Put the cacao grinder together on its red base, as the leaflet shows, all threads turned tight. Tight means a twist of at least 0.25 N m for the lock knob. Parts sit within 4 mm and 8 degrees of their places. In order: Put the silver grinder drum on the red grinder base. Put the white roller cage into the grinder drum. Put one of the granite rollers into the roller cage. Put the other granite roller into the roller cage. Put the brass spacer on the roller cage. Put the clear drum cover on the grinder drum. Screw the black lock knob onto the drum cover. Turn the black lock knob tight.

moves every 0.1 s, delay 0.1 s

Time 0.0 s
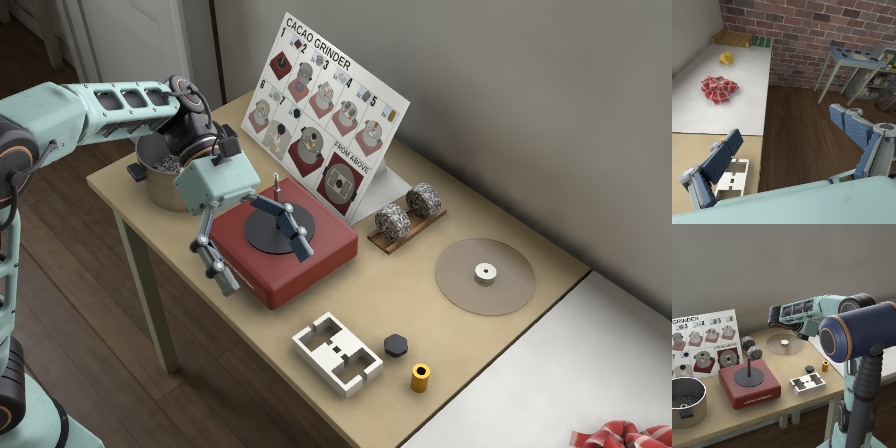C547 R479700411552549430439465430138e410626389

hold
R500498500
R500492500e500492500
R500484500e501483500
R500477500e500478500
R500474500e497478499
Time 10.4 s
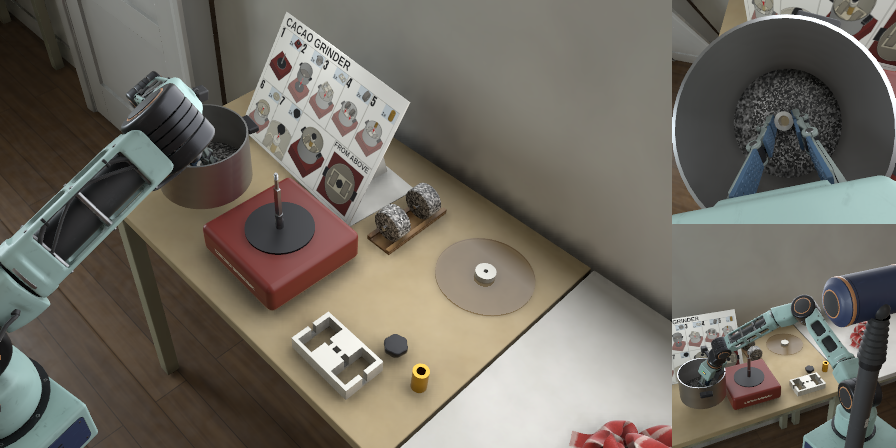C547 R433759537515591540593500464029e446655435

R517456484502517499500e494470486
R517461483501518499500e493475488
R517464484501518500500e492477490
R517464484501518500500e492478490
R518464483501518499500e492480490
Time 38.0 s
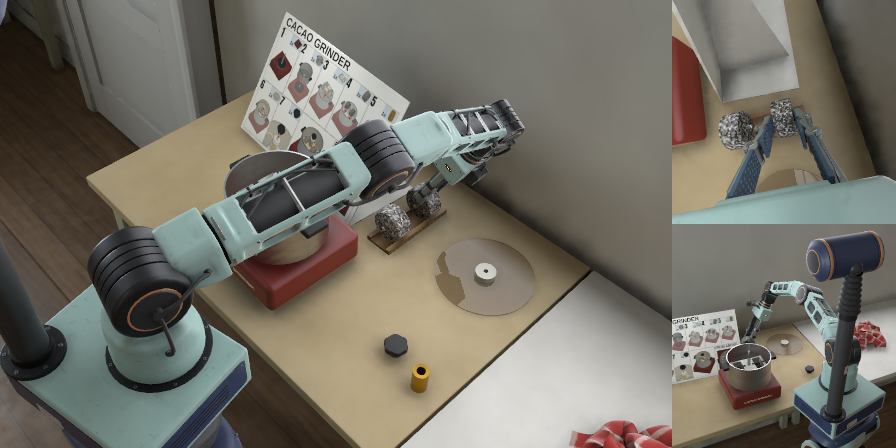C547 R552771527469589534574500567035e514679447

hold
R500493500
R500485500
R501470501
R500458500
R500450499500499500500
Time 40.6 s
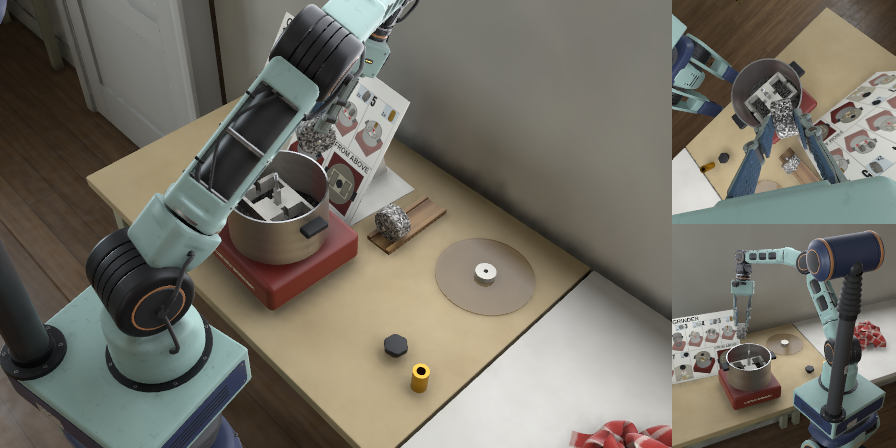C547 R494713517456589489475500597035e494633444

R467495493500482501500
R466495494500482501500
R468498493500482500500
R471509494500483500500
R474521495500486501500e498506509
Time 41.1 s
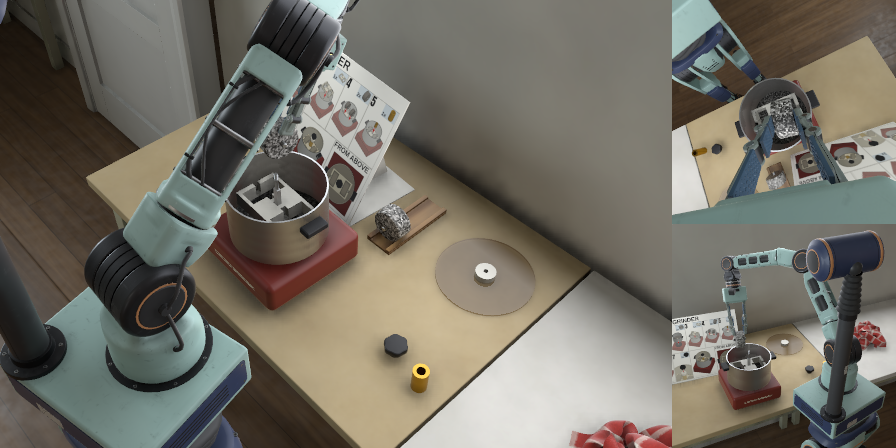C547 R476713513463589475444500583035e487629447

R484531497499492502500e504512509
R494534498499497501500e506513508
R499528499e505511506
R500518500e503507503
R500508500
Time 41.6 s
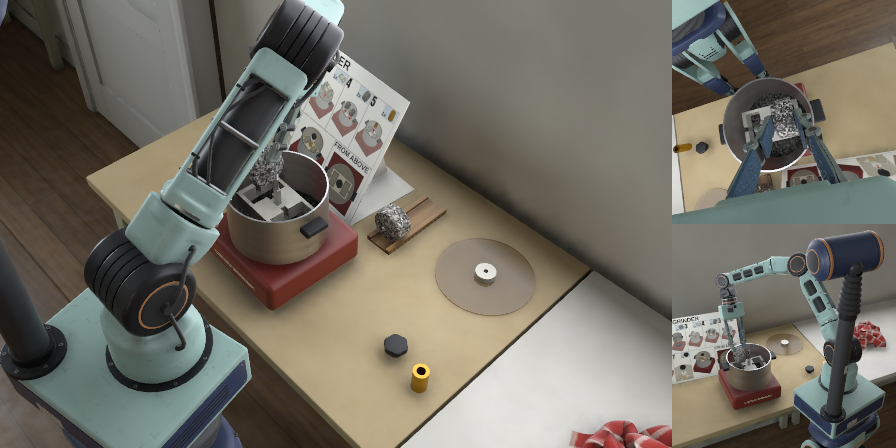C547 R470728512465589470436500577035e488634451

hold
hold
hold
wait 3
R499502500
R497506500500499499500
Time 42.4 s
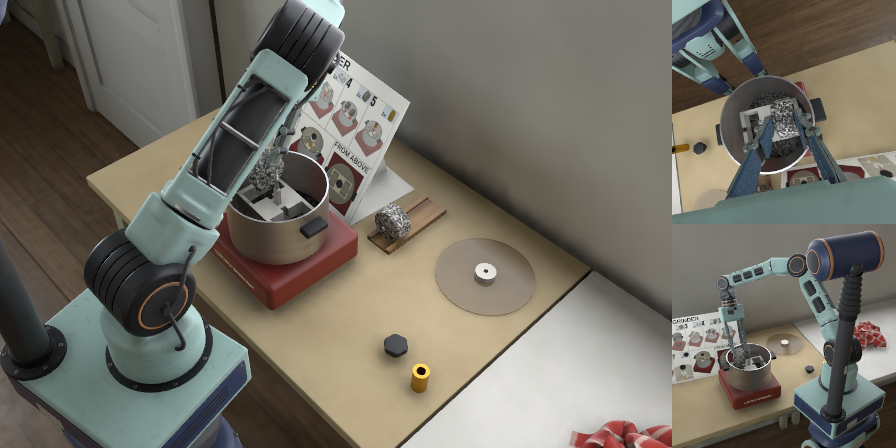C547 R470730512465589471436500577035e488635452

R497508500
R499509500
R500509500
R500508500
R500504500
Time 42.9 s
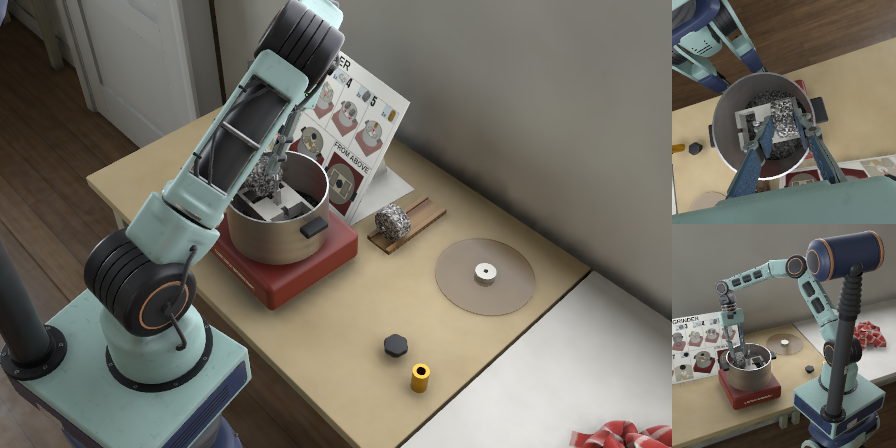C547 R469735512466589470435501576035e488636453

R500501500
R500499500501500500500
hold
hold
hold
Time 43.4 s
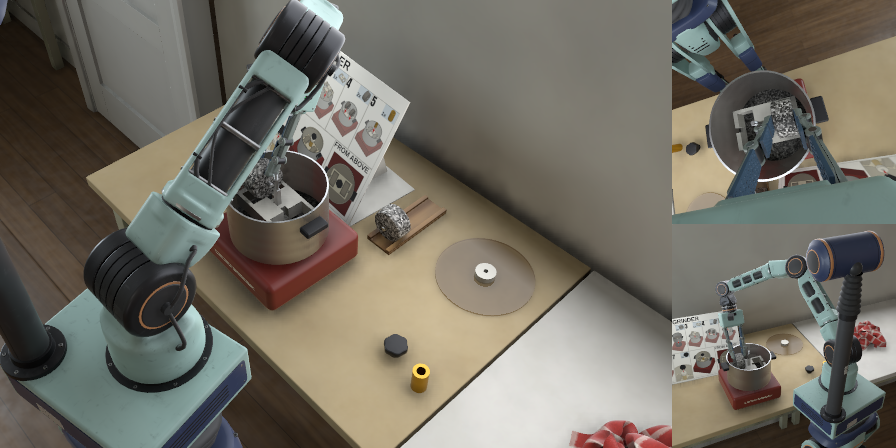C547 R469736512466590471435500576035e488636453

hold
R500504500
R500509500
R500514500
R500515500
R500515500
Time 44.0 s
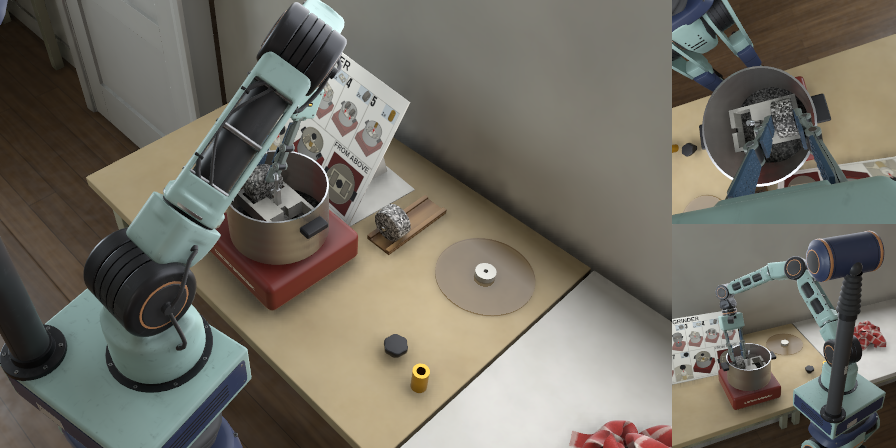C547 R469741512466589471435500576035e489638454

R500512500
R500510500
R500509500
hold
R501500500
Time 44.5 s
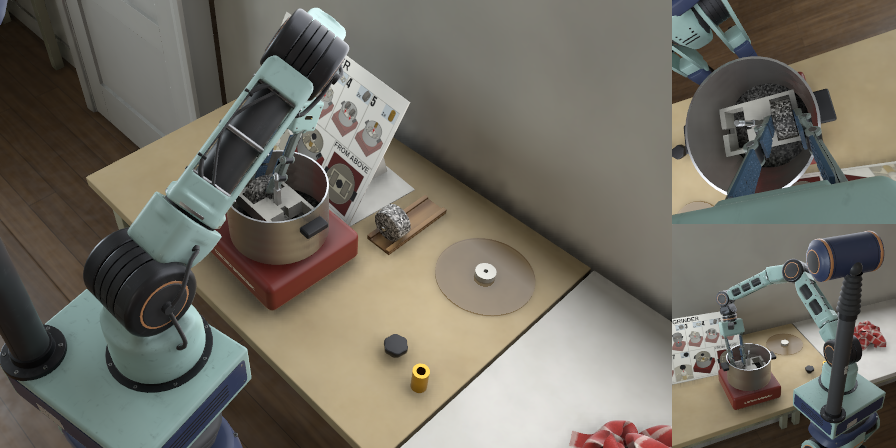C547 R469748512466589471435500576035e490642456

hold
hold
R500500500500500500510
R500500500500500500506
hold
hold
